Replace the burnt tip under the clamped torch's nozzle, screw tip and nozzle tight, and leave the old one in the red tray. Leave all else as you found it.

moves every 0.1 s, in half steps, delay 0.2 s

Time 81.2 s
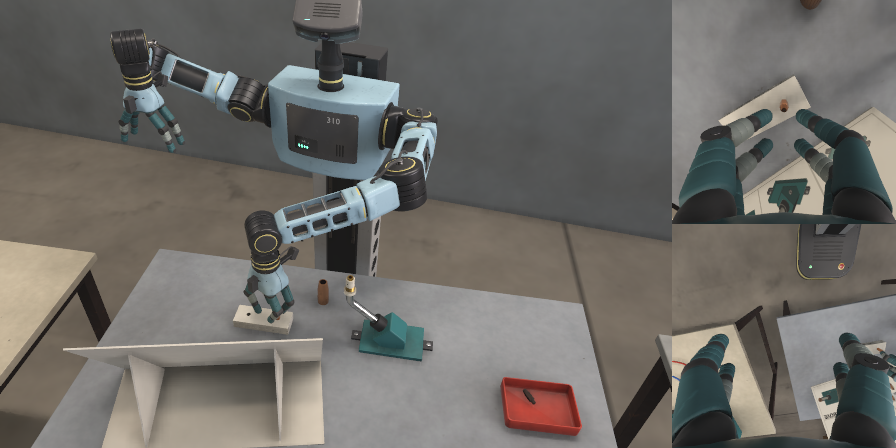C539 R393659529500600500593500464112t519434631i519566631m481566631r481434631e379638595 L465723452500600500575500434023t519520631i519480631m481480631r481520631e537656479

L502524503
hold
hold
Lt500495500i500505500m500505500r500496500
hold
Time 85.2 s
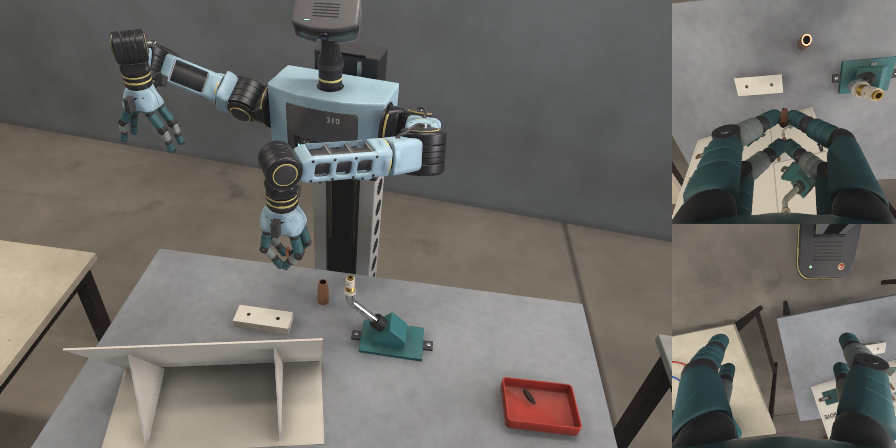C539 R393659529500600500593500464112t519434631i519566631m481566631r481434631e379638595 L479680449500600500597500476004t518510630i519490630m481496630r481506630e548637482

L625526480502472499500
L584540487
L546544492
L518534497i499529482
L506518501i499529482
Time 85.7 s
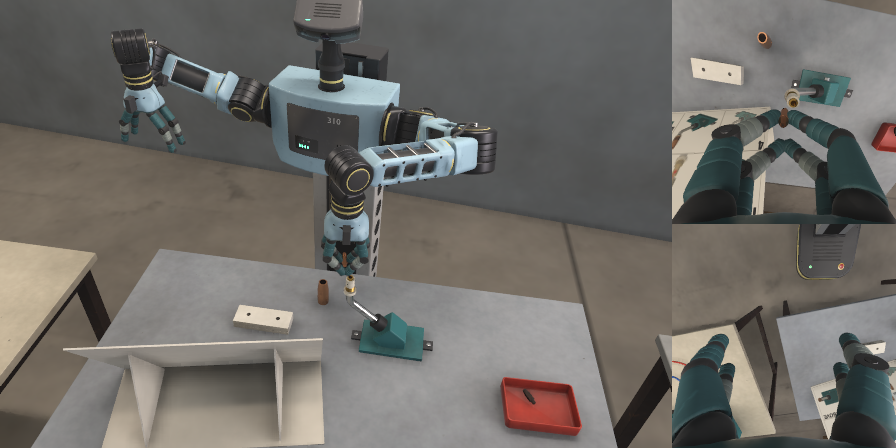C539 R394659529500600500593500464112t519434631i519566631m481566631r481434631e379639595 L507681444499600500600501498004t518510630i519490630m481496630r481506630e572639484

Li499529482
Li499529482
Li498529482
Li498529482
Li498529482
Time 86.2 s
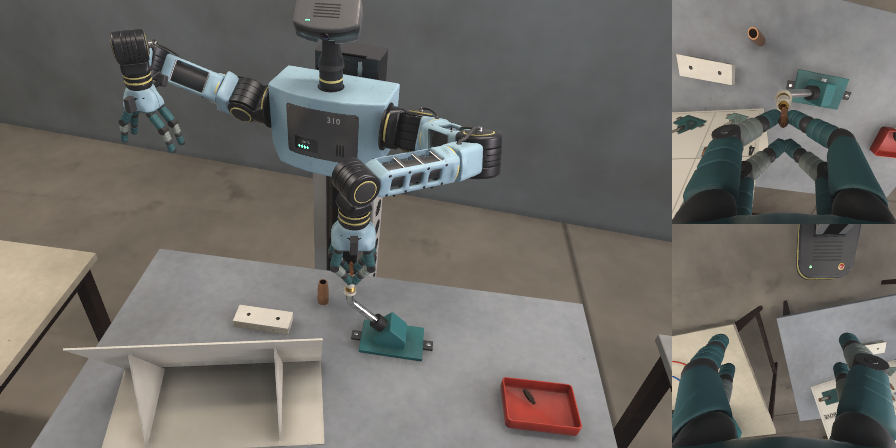C539 R393659528500600500593500464112t519434631i519566631m481566631r481434631e379639595 L509686443500600500600500499004t518510630i519490630m481496630r481506630e574640484

Li498529482
Li498529482
Li498529482
Li498529482
Li498529482
Li498529482
L501500502498498501500t501482491i498529482
L502502503499498508500i498529482
L503506505498500514500i498529482
L503510505t500482491i498529482
L504512502i498529482
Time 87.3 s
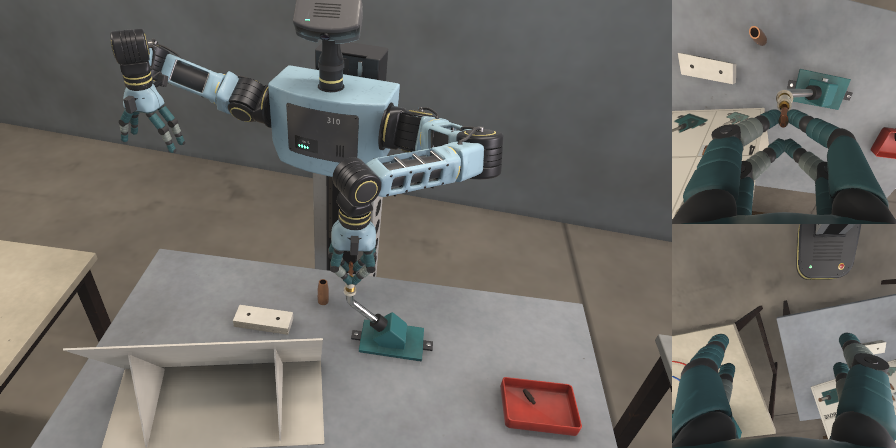C539 R393659528500600500593500464112t519434631i519566631m481566631r481434631e379639595 L509686443498600500600502499004t519510630i519490630m481496630r481506630e574641484

L503512500500500503500i498529482
L501510502i498529482
L501508502i498529482
L502506503i498529482
Li498529482
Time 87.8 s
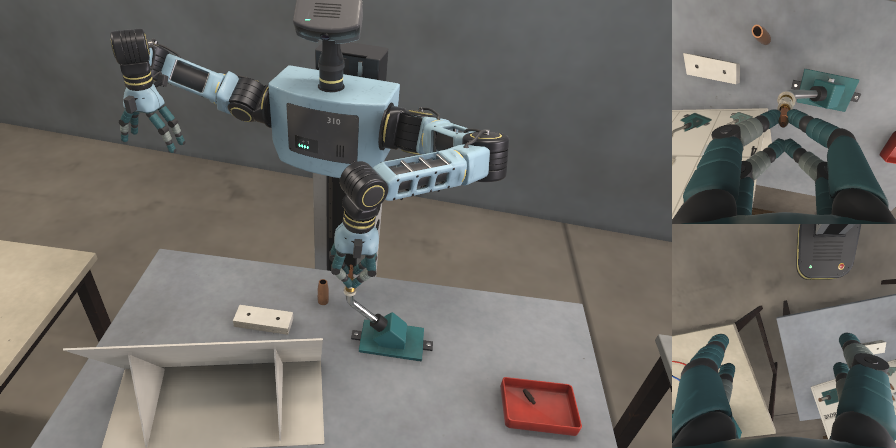C539 R393659528500600500593500464112t519434631i519566631m481566631r481434631e379639595 L509688444493600499600507499004t519510630i519490630m481496630r481506630e578643485

Li498529481
Li498529481
Li498529481
Li498529481
Li498529481
Li498529481
Li498529481
Li498529481
Li498529481
Li498529481
Li498529481
Li498529481
Li498529481
L501496502i498529481
L501488502i498529481
L502482503i498529481
L502478503i498529481
L502478503i498529482
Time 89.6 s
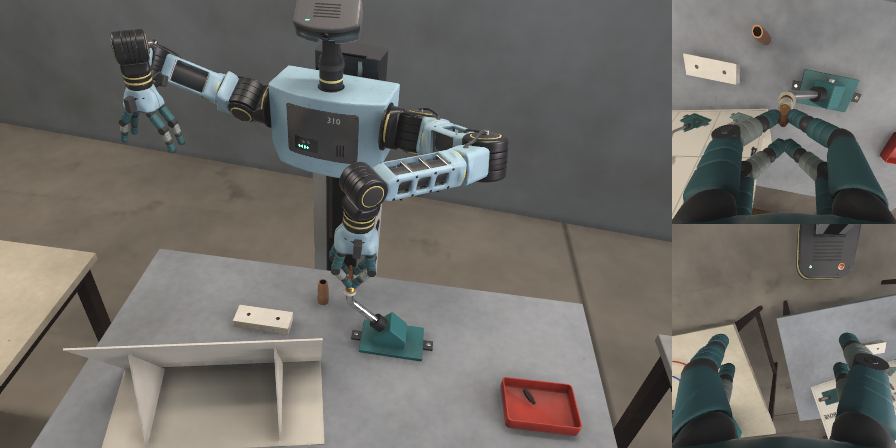C539 R393659528500600500593500464112t519434631i519566631m481566631r481434631e379639595 L509688444493600499600507499004t519510630i519490630m481496630r481506630e577643485

Li498529482
Li498529482
Li498529482
Li498529482
Li498529482
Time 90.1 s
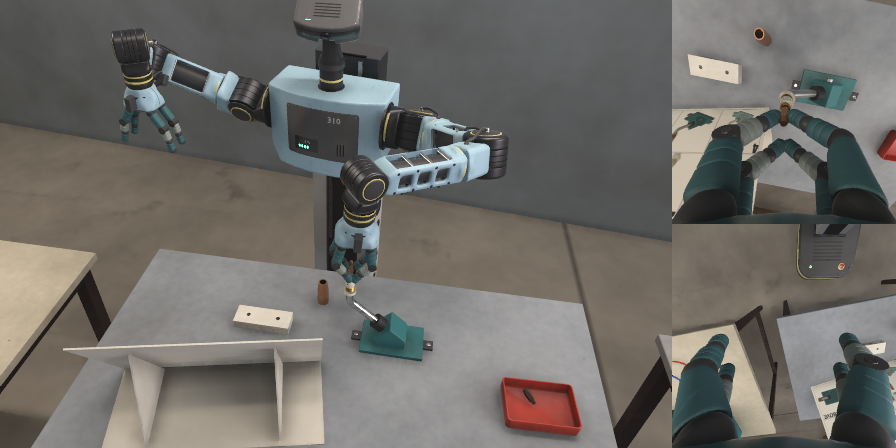C539 R394659529500600500593500464112t519434631i519566631m481566631r481434631e379639595 L509685444493600499600507499004t519510630i519490630m481496630r481506630e577642485

Li498529482
Li498529482
Li498529482
Li499529482
Li499529482
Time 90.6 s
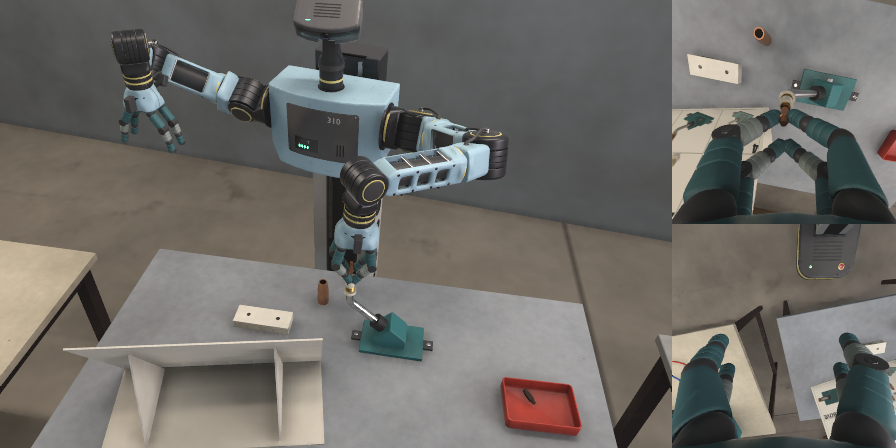C539 R393659528500600500593500464112t519434631i519566631m481566631r481434631e379639595 L509685444493600499600507499004t519510630i519490630m481496630r481506630e577642485

Li499529482
Li499529482
Li499529482
Li499529482
L503500500i499529482
L502504499i499529482
L502508499i499529482
L503512500
L501512502
L501510502
L501508502
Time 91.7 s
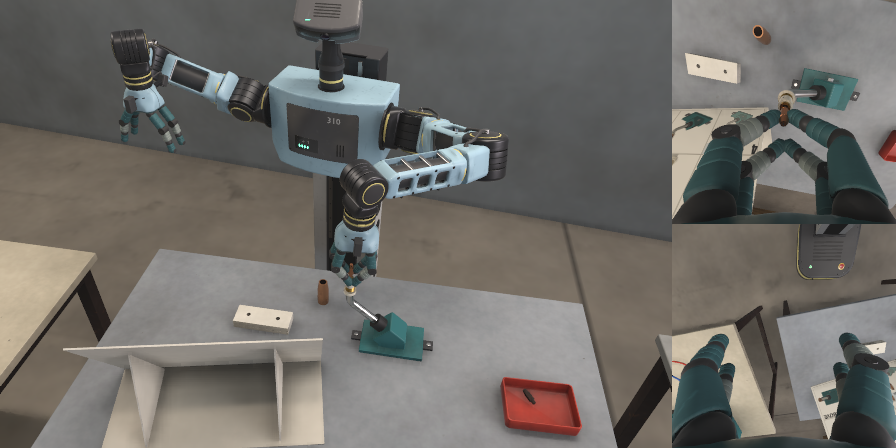C539 R393659528500600500593500464112t519434631i519566631m481566631r481434631e379639595 L509687443493600499600507499004t519510630i519490630m481496630r481506630e577642485

L503508500
hold
hold
L503504500
hold
hold
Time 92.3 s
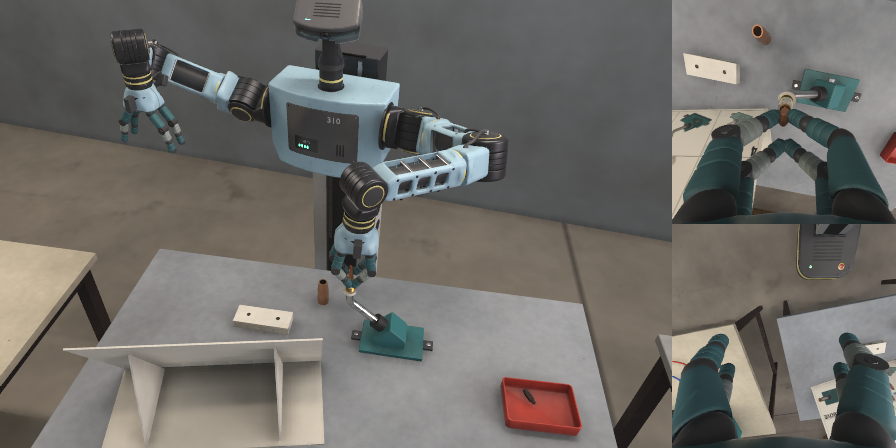C539 R393659529500600500593500464112t519434631i519566631m481566631r481434631e379639595 L509688444493600499600507499003t519510630i519490630m481496630r481506630e577643484

L503496500
L503490500
L503484500
L503480500
L503480500
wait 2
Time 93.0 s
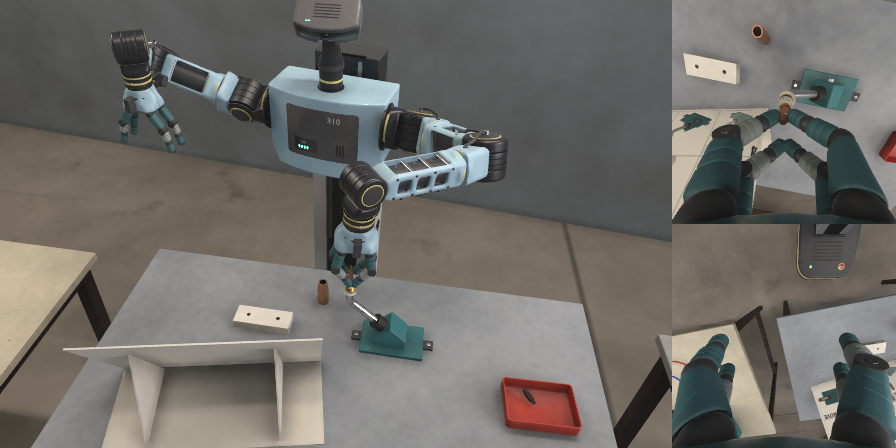C539 R393659528500600500593500464112t519434631i519566631m481566631r481434631e379639595 L509687443494600499600506499004t519510630i519490631m481496630r481506630e577643485

L501498502
hold
hold
hold
hold
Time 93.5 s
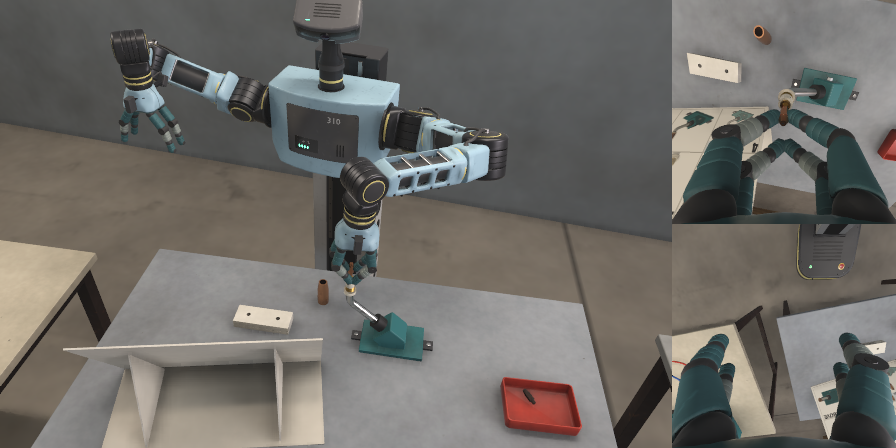C539 R393659528500600500593500464112t519434631i519566631m481566631r481434631e379639595 L509685443493600499600507499004t519510630i519490631m481496630r481506630e577642485

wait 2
L501504502
L501508502
L502512503
L502512503
L501510502
L501508502
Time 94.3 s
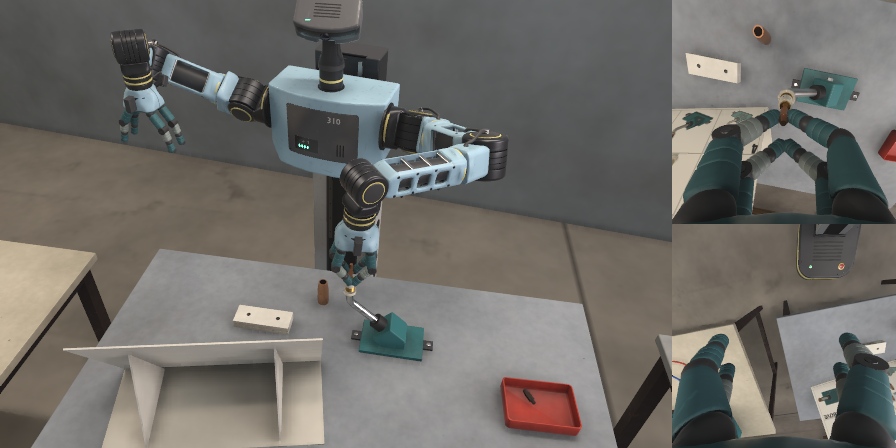C539 R393659528500600500593500464112t519434631i519566631m481566631r481434631e379639595 L509687443493600499600507499004t519510630i519490631m481496630r481506630e577642485

L503506500
L503506500
hold
Li500530481
hold
hold
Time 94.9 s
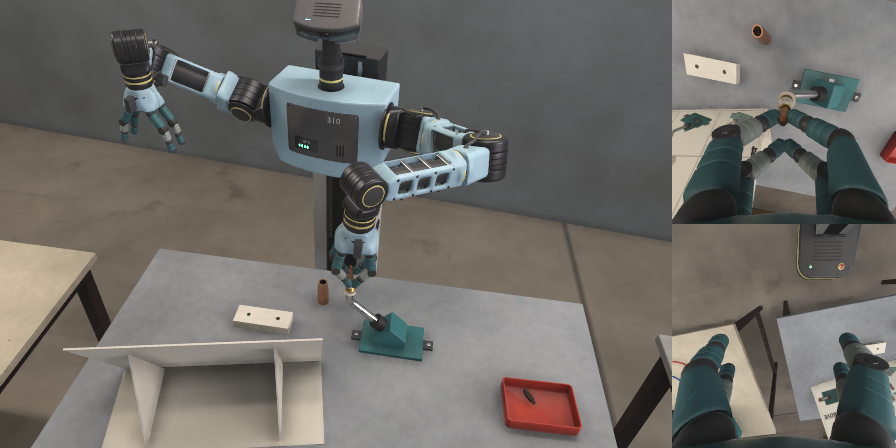C539 R393659529500600500593500464112t519434631i519566631m481566631r481434631e379639595 L509688443493600499600507499003t519509630i519490631m481496630r481506630e577643484

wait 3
L503498500
L503490500
L503484500
L503480500
L503480500
hold
hold
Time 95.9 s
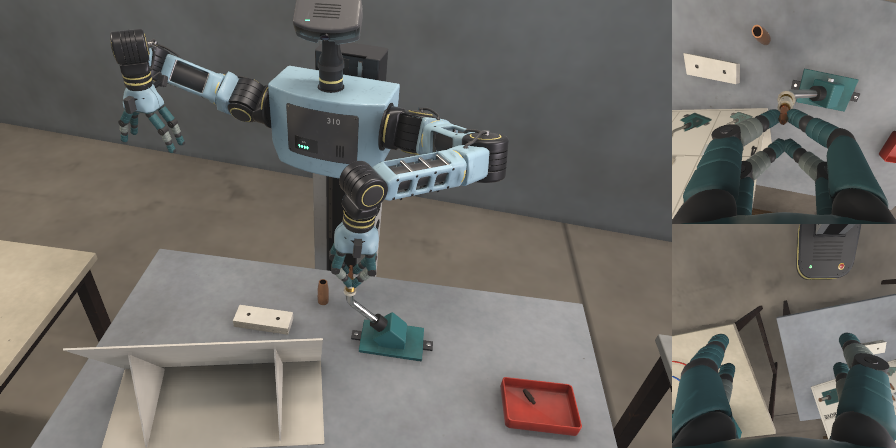C539 R393659528500600500593500464112t519434631i519566631m481566631r481434631e379639595 L509687443494600499600506499004t519510630i519490631m481496630r481506630e577643485

hold
hold
hold
hold
hold
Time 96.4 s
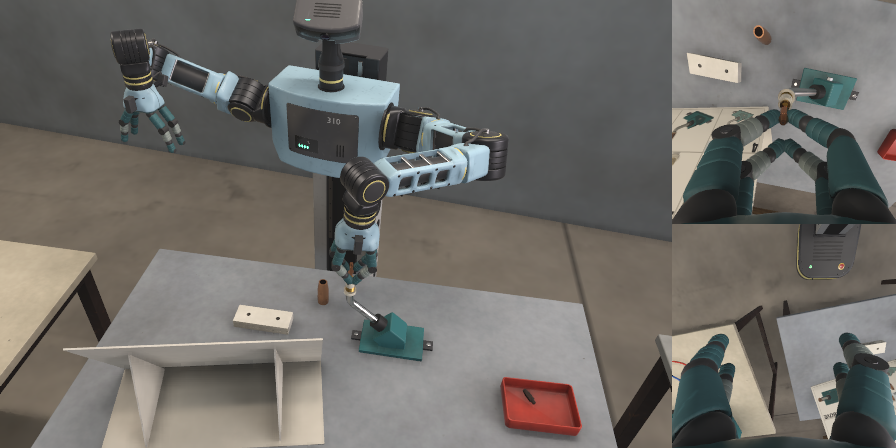C539 R393659528500600500593500464112t519434631i519566631m481566631r481434631e379639595 L509685443493600499600507499004t519510630i519490631m481496630r481506630e577642485

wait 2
L501504502
L501508502
L501510502
L501512502
L501510502
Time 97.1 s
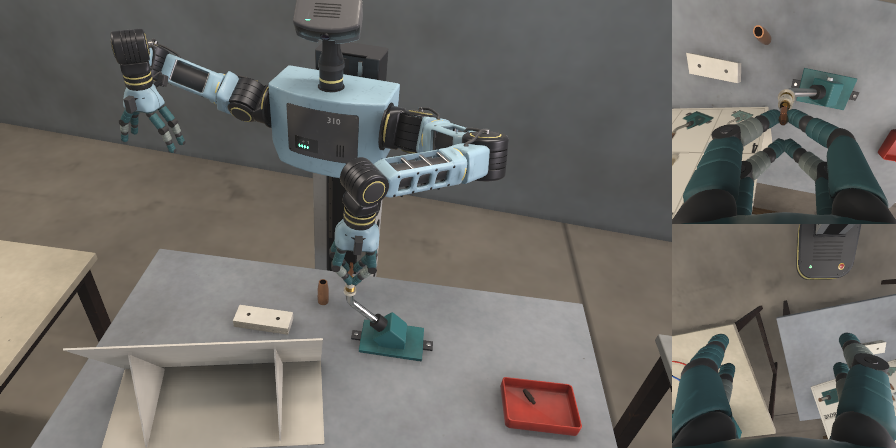C539 R393659528500600500593500464112t519434631i519566631m481566631r481434631e379639595 L509686443493600499600507499004t519510630i519490631m481496630r481506630e577642485

L501510502
L503508500500498500500
hold
Lt499483492i501531480
hold
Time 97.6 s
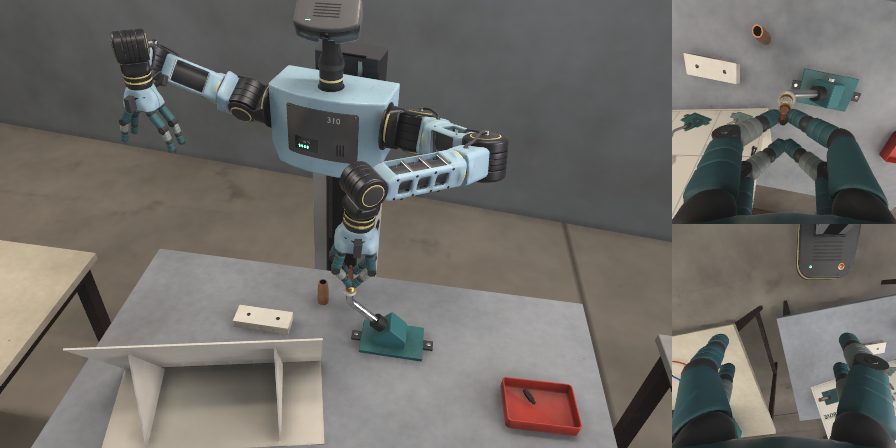C539 R393659529500600500593500464112t519434631i519566631m481566631r481434631e379639595 L509688443493600499600507499003t519509630i519490631m481496630r481506630e577643484

L503506500
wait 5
L502500499
L502492499
L502486499
L503482500
L503482500
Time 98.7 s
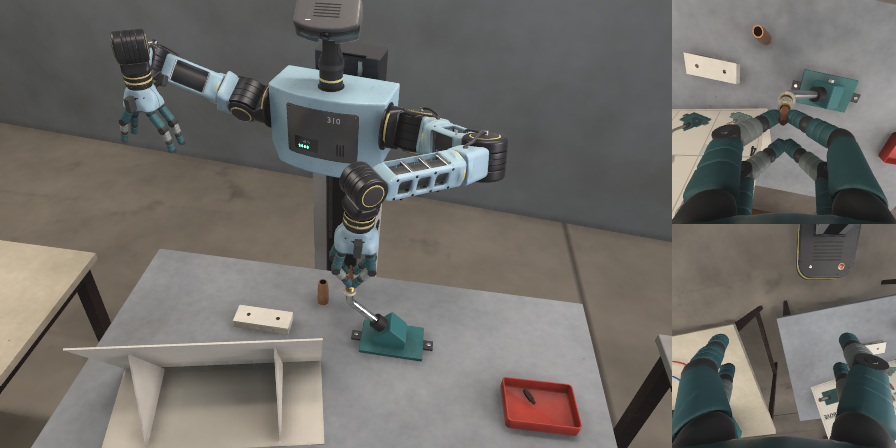C539 R393659529500600500593500464112t519434631i519566631m481566631r481434631e379639595 L509688443494600499600506500004t519510630i519490631m481496630r481506630e577643484

hold
hold
hold
hold
hold
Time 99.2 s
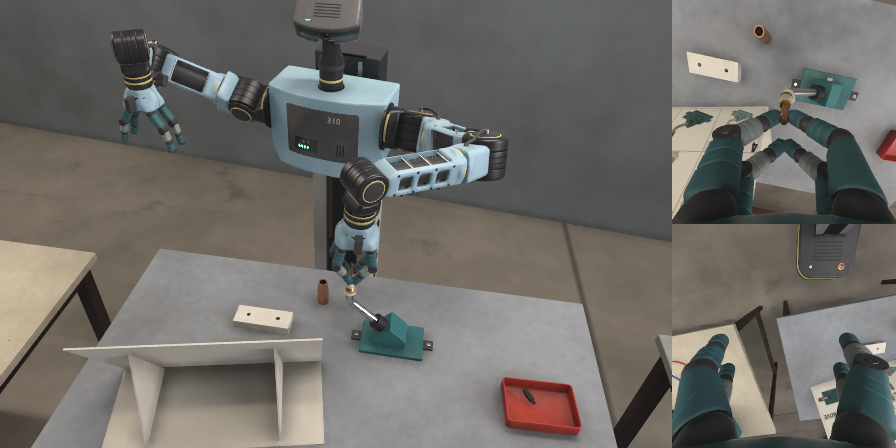C539 R394659529500600500593500464112t519434631i519566631m481566631r481434631e379639595 L509685443493600499600507500004t519510630i519490631m481496630r481506630e577642485

hold
hold
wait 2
L501502502500500497500
L500504503501500494500
L500508503
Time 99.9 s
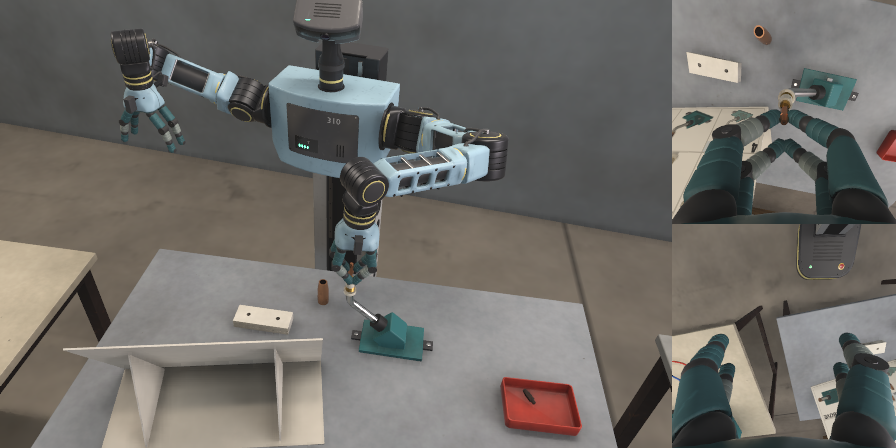C539 R394659528500600500593500464112t519434631i519566631m481566631r481434631e379639595 L509685443493600499600507500004t519510630i519490631m481496630r481506630e577642485

L500508503502500496500
L501508504
L502508503
L502506503
L501506502
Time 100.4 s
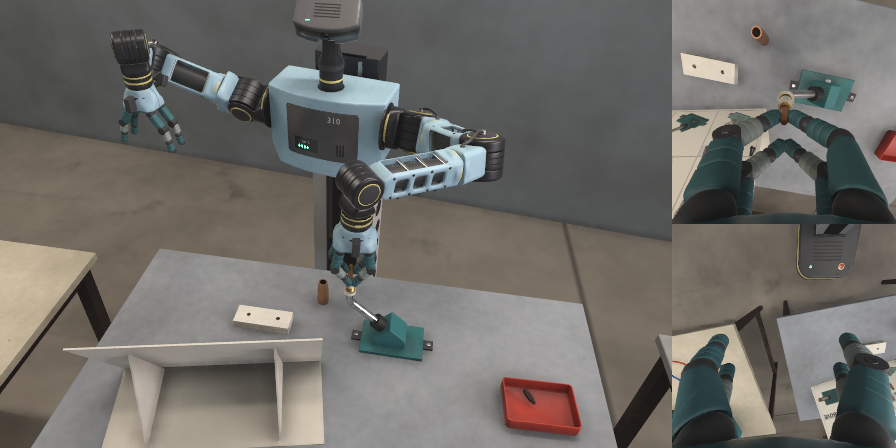C539 R393659528500600500593500464112t519434631i519566631m481566631r481434631e379639595 L509687443497600500600503500004t519510630i519490631m481496630r481506630e575642484

hold
hold
hold
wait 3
L494502502498550501500
L486502505498600501500t500482491i500529481e484500494
